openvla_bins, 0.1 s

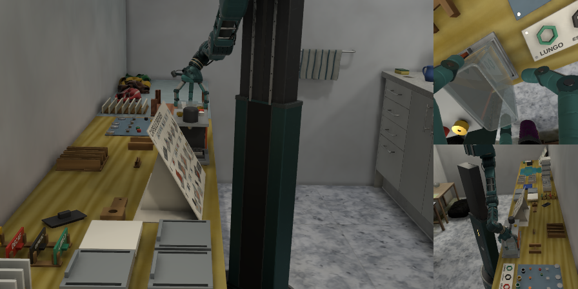R -112 -175 2280, -7 98 18, 83 -4 56, 99, tips 0 -70 152, 29 17 150, -61 35 152. Base. Camera 620, 3 -96 -27

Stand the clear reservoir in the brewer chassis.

128 130 129 127 128 128 144 128 128 128 128 128 128 128 128 129 128 128 128
